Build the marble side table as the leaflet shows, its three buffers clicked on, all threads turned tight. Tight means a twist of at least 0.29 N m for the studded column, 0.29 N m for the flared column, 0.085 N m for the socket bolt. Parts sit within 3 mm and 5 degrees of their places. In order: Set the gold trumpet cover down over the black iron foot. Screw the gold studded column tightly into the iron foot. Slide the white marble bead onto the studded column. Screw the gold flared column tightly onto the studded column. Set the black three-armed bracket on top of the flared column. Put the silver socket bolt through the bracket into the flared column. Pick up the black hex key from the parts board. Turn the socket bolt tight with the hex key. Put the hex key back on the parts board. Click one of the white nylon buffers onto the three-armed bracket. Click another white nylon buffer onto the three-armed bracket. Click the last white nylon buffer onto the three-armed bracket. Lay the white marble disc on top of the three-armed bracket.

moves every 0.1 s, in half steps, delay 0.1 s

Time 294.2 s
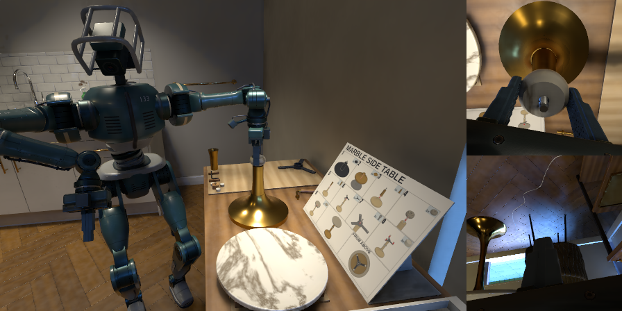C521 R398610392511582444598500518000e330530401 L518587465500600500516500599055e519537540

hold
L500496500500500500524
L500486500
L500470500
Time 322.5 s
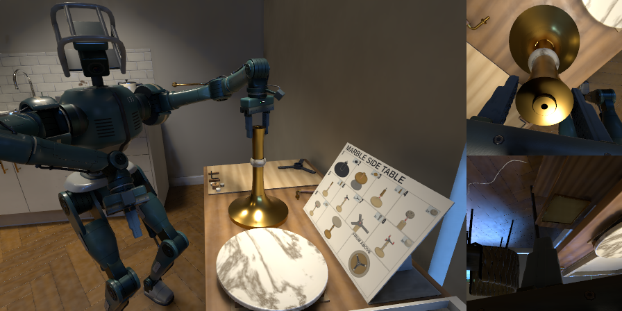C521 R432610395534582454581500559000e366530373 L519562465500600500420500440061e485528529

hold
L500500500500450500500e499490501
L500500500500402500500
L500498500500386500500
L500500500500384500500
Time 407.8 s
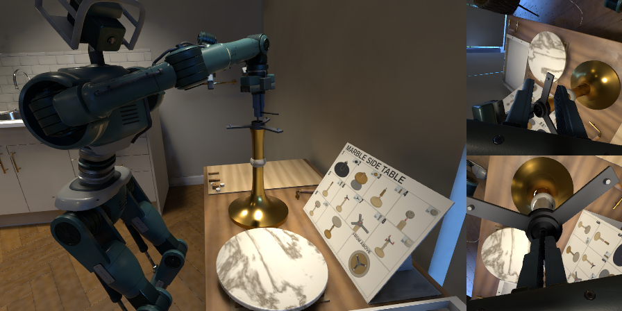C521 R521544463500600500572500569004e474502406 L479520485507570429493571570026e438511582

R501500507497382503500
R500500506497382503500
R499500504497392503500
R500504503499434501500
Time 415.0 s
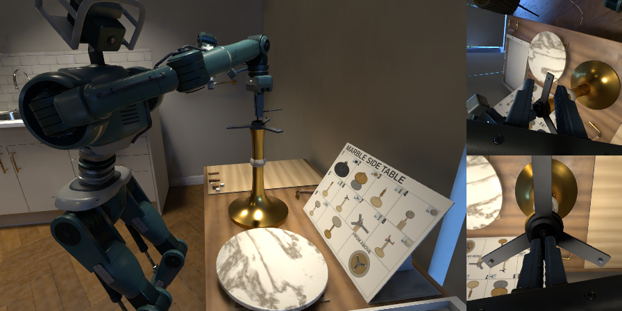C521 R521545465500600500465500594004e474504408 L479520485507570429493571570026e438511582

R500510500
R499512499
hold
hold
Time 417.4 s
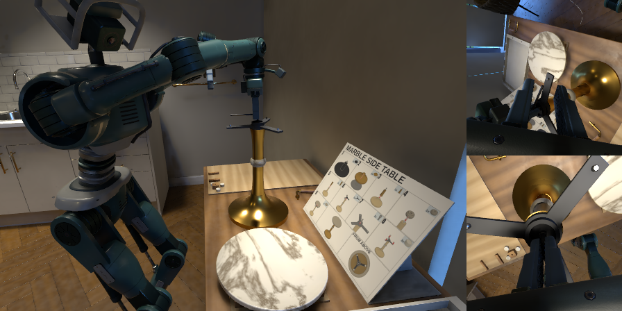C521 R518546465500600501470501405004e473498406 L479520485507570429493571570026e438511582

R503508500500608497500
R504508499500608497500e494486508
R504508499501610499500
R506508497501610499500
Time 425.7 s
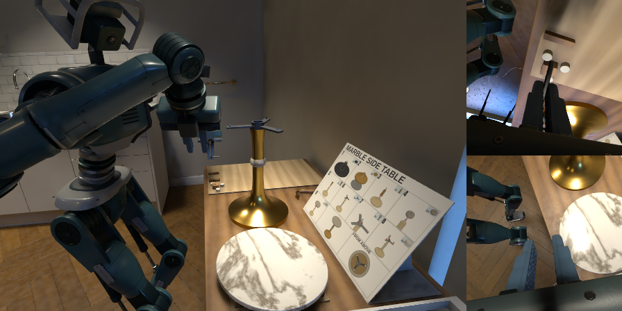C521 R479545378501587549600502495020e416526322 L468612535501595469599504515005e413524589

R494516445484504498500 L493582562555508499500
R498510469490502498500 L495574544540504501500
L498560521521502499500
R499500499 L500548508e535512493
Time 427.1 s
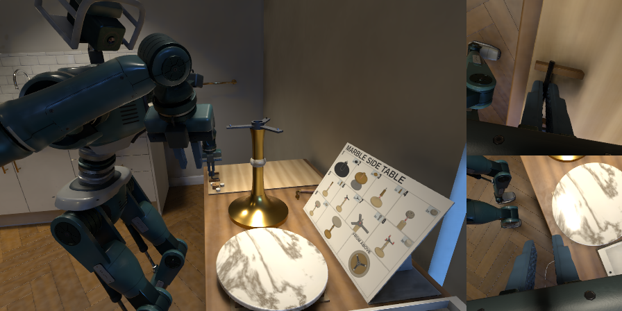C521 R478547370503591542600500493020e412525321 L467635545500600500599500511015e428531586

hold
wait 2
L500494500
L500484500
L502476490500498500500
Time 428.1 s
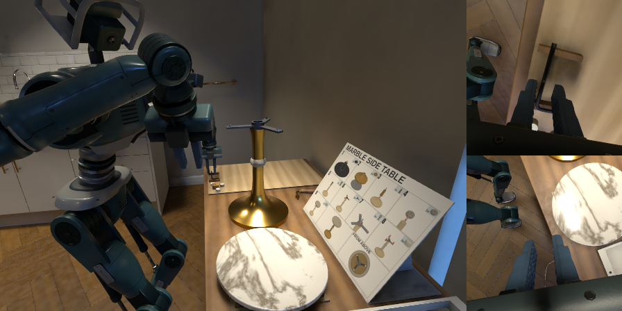C521 R478547370503591542600500493020e412525321 L469628537500600500599500516020e432531585

L526490403500482500500
L526490403500482500500e586520456
L523492408500484500500e580516453
L521494424497486500500
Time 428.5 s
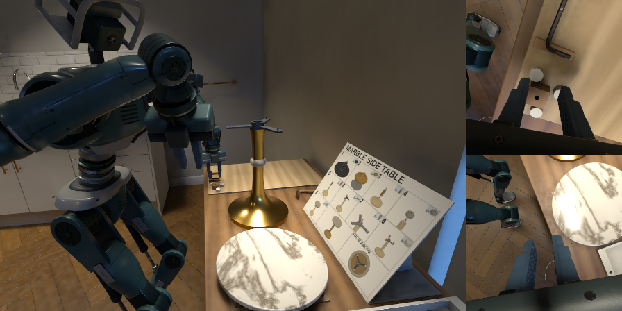C521 R478547370503591542600500493020e412525321 L475626517500600500596500529036e450536576

L514496445497490500500
L508498470500494500500
hold
hold
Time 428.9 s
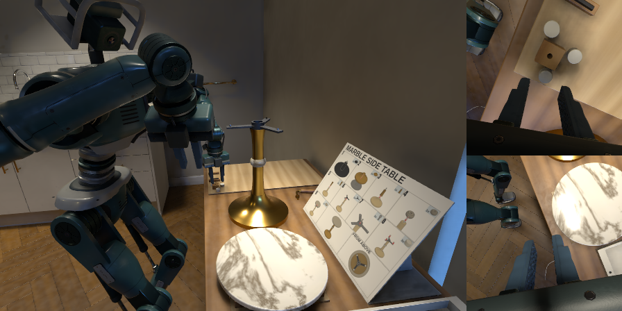C521 R478547370503591542600500493020e412525321 L477625506500600500593500535036e456538571

hold
L499512501
L500524503
L501538504
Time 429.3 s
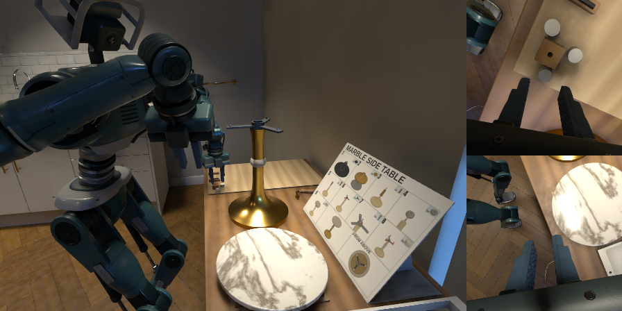C521 R478547370503591542600500493020e412525321 L477627507500600500594500535036e456539571

L500546503
L499536501
L500518500
L501506501
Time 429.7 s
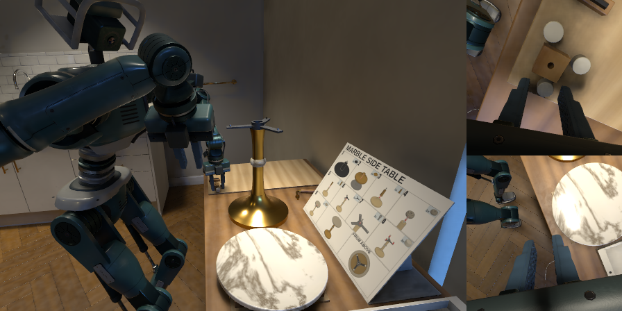C521 R478547370503591542600500493020e412525321 L477635507500600500594500535036e457542569

hold
hold
L500500500500500500464
hold
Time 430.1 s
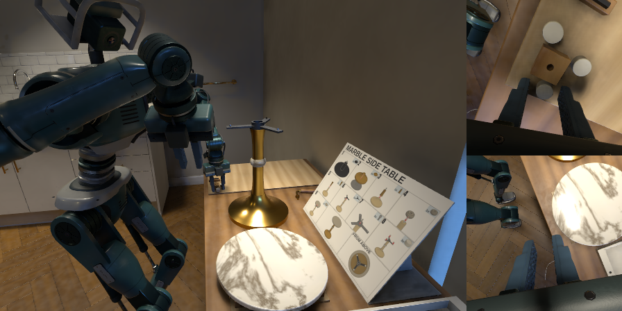C521 R478547370503591542600500493020e412525321 L477635507500600500594500535036e457542569

L500502500
hold
hold
hold
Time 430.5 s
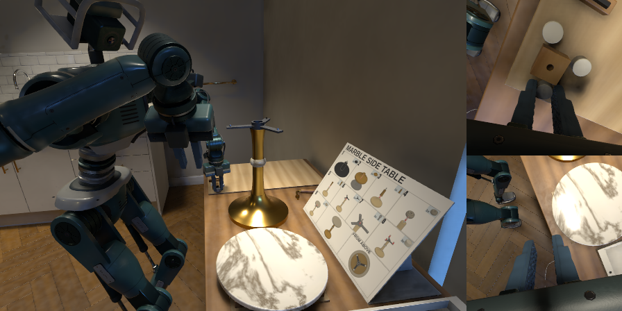C521 R478547370503591542600500493020e412525321 L477635507500600500594500535019e457542569

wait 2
L499490499
L500474497
L503450492
L507430482
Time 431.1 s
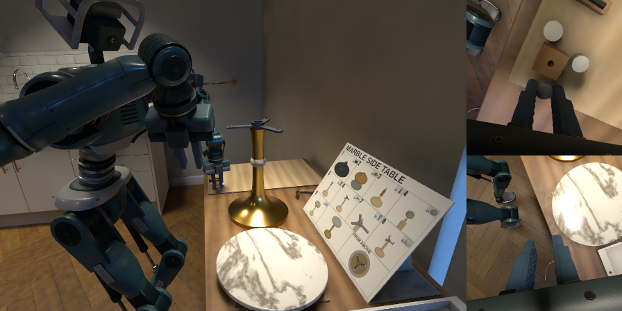C521 R478547370503591542600500493020e412525321 L477629506500600500594500535019e457540570

L512414472e516462496
L513404465
L516400459
L516402459
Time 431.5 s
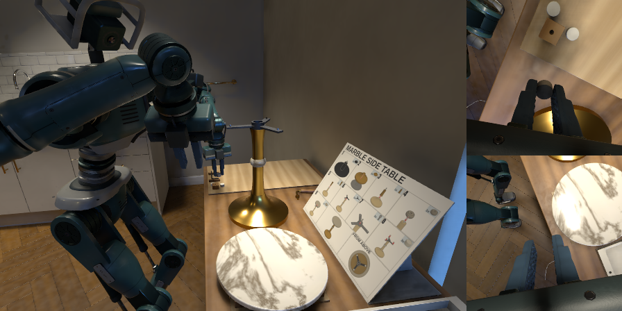C521 R478547370503591542600500493020e412525321 L480609499500600500594500535019e461532568

L516400459
L515402461e529454475
L516400459
L518400458
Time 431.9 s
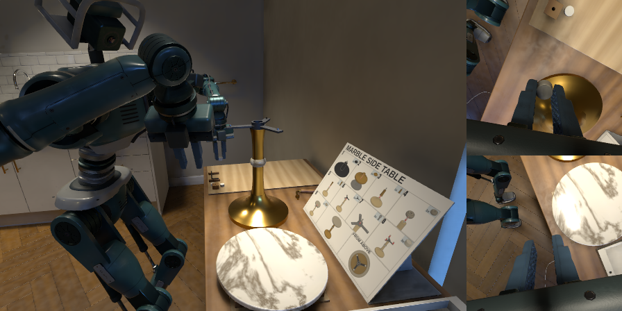C521 R478547370503591542600500493020e412525321 L484586490500600500594500535019e467523563

L516402459
L516400459
L515400461
L515402461e518446458
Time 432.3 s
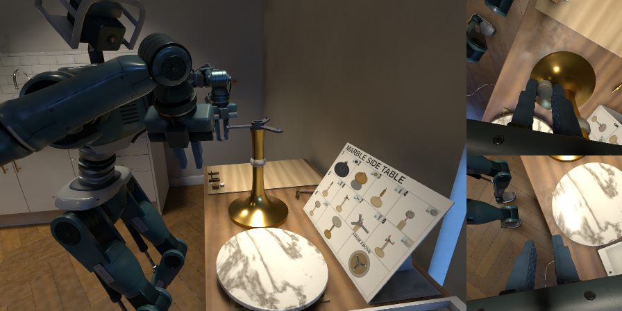C521 R478547370503591542600500493020e412525321 L488564481500600500594500535019e472513555

L518402458
L518408455
L519426448
L521448444
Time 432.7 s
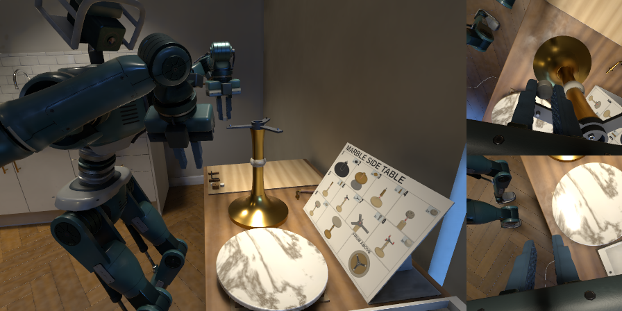C521 R478547370503591542600500493020e412525321 L492544471500600500594500535019e476502543

L519472451
L518490464
L510500482
L503502494
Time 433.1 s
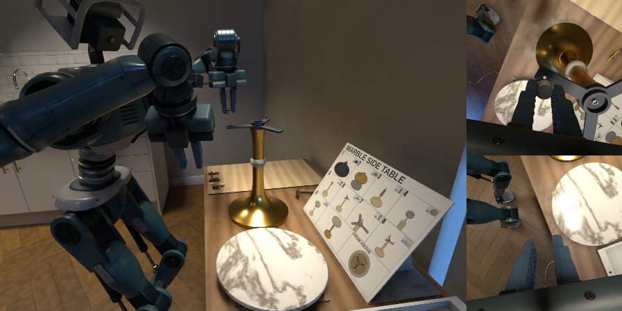C521 R478547370503591542600500493020e412525321 L495540463500600500594500535019e479500534

hold
hold
L500510500
L500522500
L501532501e501510507
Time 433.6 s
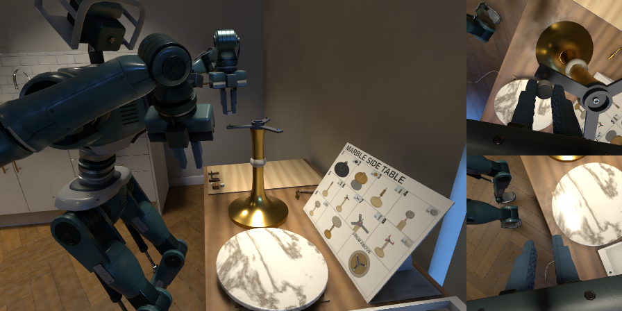C521 R478547370503591542600500493020e412525321 L495542463500600500594500535019e479501535

L501536501e501512507
L500532500e501512507
L500524500
L501514499
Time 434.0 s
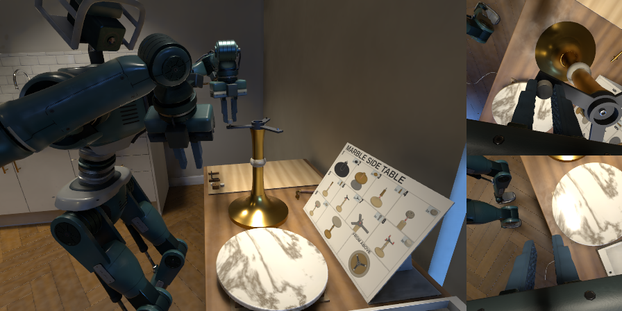C521 R478547370503591542600500493020e412525321 L495549463500600500594500535019e479503536

L500510500
hold
L500504500
hold
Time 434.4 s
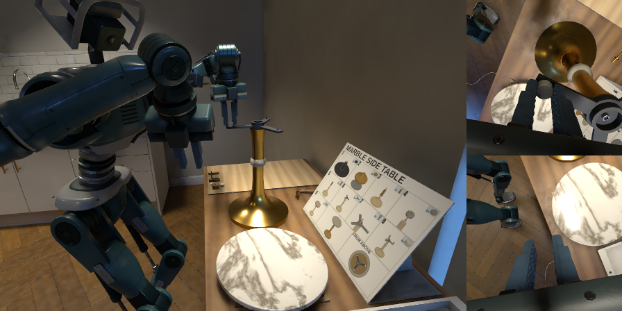C521 R478547370503591542600500493020e412525321 L495550463501600500594499535019e480504536

hold
L500506500
L501510499
L501514499
L500518500
L500520500
L501520499
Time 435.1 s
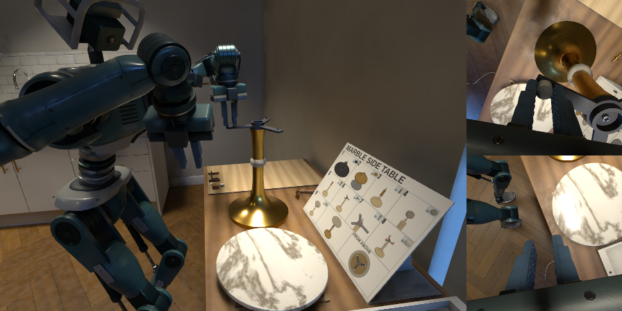C521 R478547370503591542600500493020e412525321 L495551463501600500594499535019e480504536

L501520499
hold
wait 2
L500510500
L500504500
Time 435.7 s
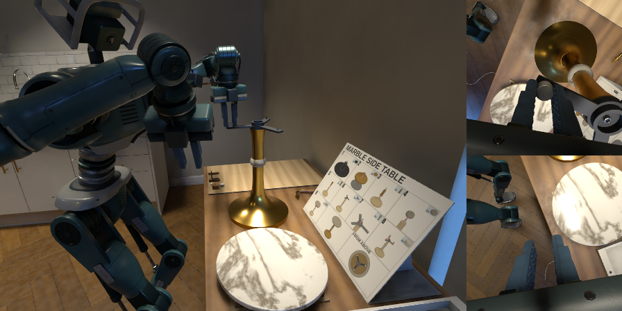C521 R478547370503591542600500493020e412525321 L495552463501600500594499535019e480505536

L500500500
L500496500
L500494500
hold
R500500500
hold
L500500500
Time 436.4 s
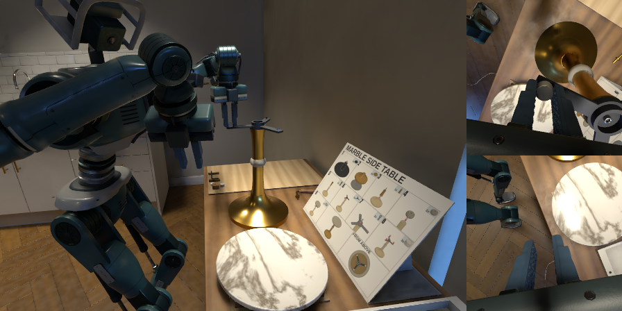C521 R478547370503591542600500493020e412525321 L495552463500600500594500535019e480505536

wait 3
L500500500500500500517
L500498500
L500496500
hold
hold
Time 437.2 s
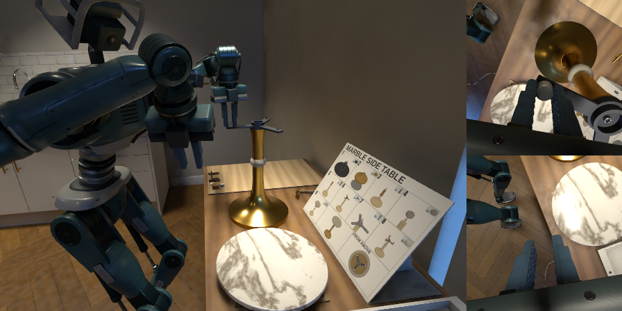C521 R478547370503591542600500493020e412525321 L495551463500600500594500535028e480505536

hold
L500500500
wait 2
L500494500
L500484503499498501500
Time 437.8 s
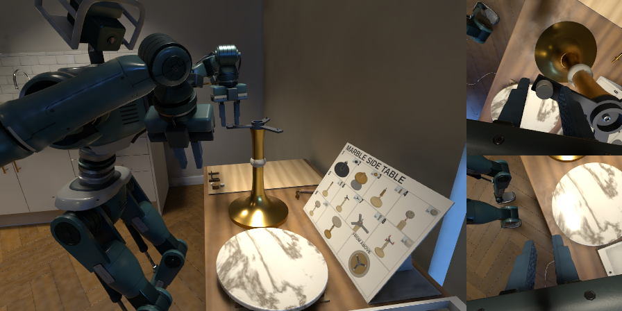C521 R478547370503591542600500493020e412525321 L495550463500600500594500535036e480504536

L495478518499492501500
L490480538500482500500
L486500555500472500500
L483528566500462500500
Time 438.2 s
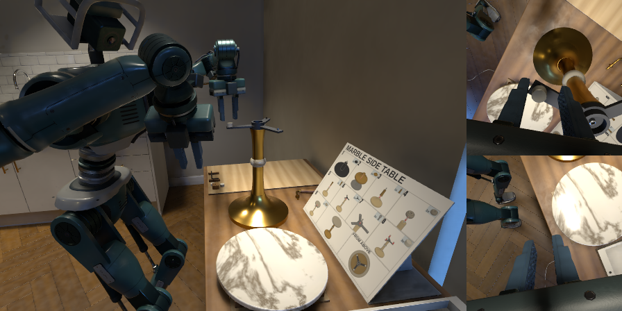C521 R478547370503591542600500493020e412525321 L493547470500600499588500547036e477504543

L483558566500456500500
L486578561500454500500e472532560
L488588554500454500500e474536551
L486590552500452500500e471538550
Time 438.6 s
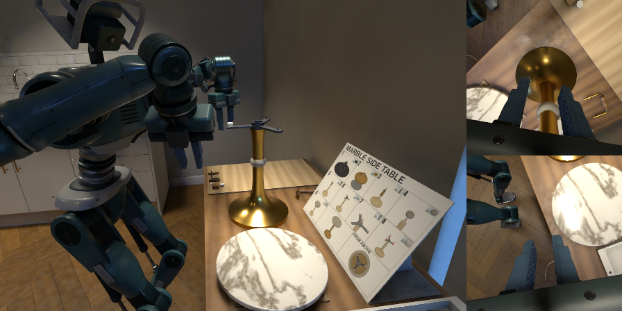C521 R478547370503591542600500493020e412525321 L490563484501600500566500575036e470511557

L486592552499454501500
L488592554499454501500
L489592552500454500500
L488592551500454500500
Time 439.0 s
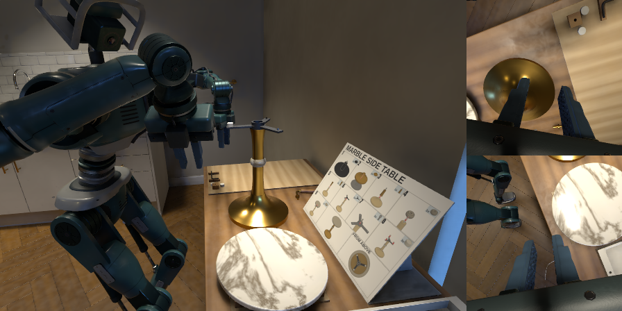C521 R478547370503591542600500493020e412525321 L487584496500600499535501594036e463521567

L486590552500454500500
L488590554500454500500e464532529
L488592554500454500500e467528524
L488592551500454500500e469528522
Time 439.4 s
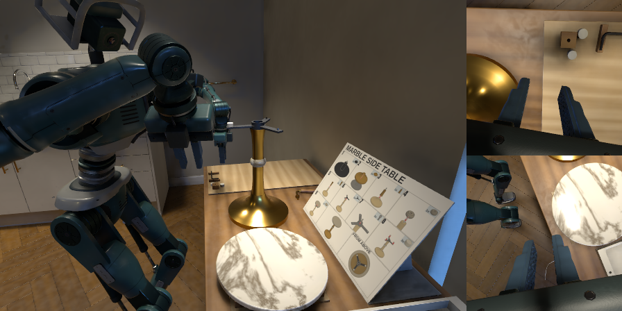C521 R478547370503591542600500493020e412525321 L484605507500600500500500600036e455528573

L489588549500456500500
L488582548500458500500
L491562537500468500500
L495542524500478500500
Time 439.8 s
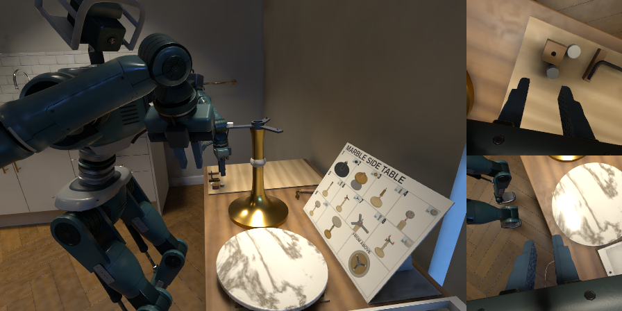C521 R478547370503591542600500493020e412526321 L482622517500600500470500595036e450534577

L498522513
L499508504500496500500
hold
hold
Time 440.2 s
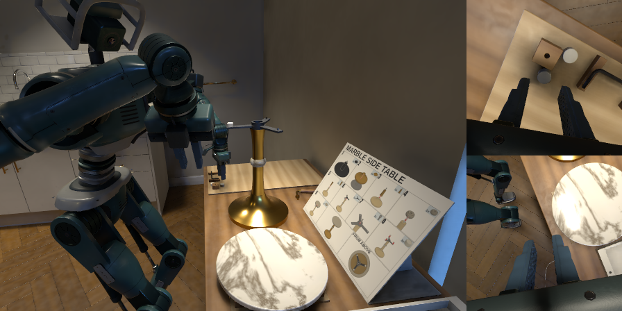C521 R478547370503591542600500493020e412526321 L481625519500600500464500593036e449535577

L500510500
L499524499
L499538499
L500544497
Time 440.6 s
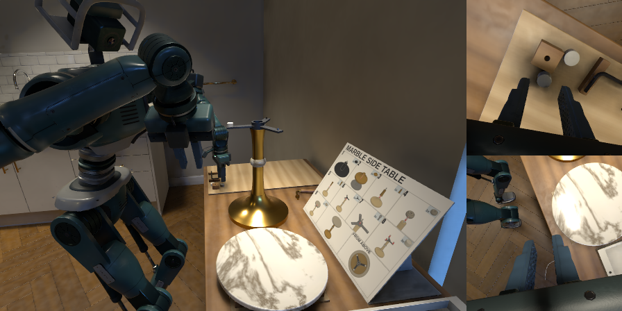C521 R478547370503591542600500493020e412526321 L481630519500600500464500593036e450537576

L500534497
L500520500
hold
hold
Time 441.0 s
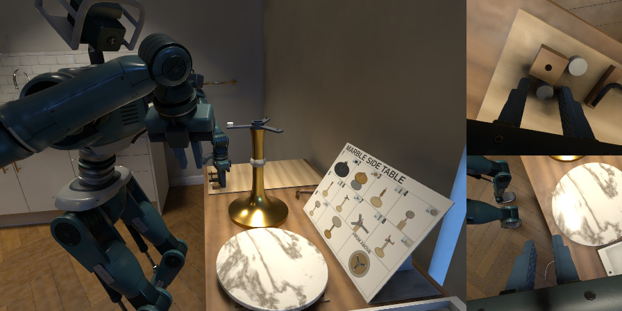C521 R478547370503591542600500493020e412526321 L481635518500600500464500593036e451540574

L501500499500500500464
hold
hold
hold
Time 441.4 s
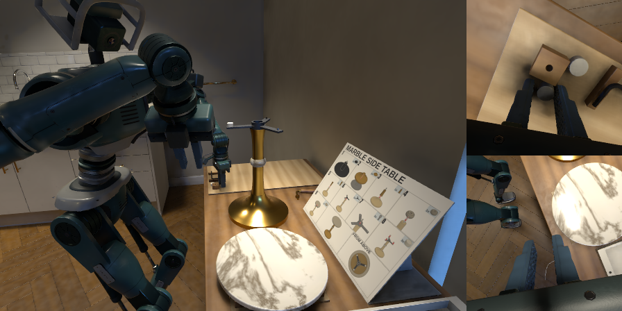C521 R478547370503591542600500493020e412526321 L481635518499600500464500593020e451540574

hold
hold
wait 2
L501490501
L501478501
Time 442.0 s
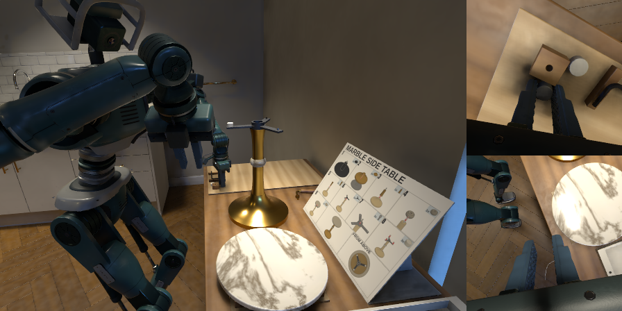C521 R478547370503591542600500493020e412526321 L481635518500600500465500593019e451540574

L507456496e500474506
L514436489
L524422482
L531416478500500500500
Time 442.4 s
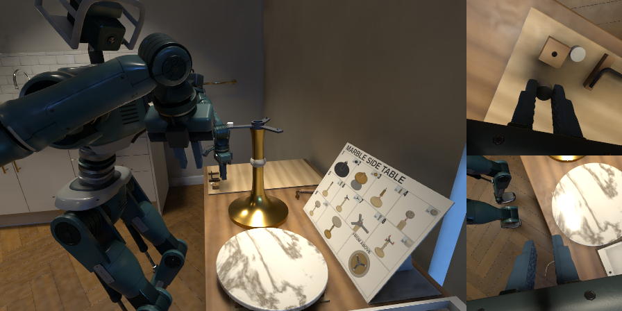C521 R478547370503591542600500493020e412525321 L485621516500600500464500593019e451534575

L537410475
L539408474
L540408472
L540408472e529464481
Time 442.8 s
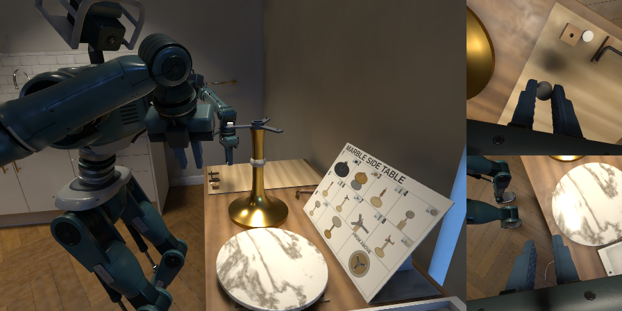C521 R478547370503591542600500493020e412525321 L493601510500600500465500593019e456528573

L539408474e530464479
L539408474e527466476
L539410474e529464472
L540408472
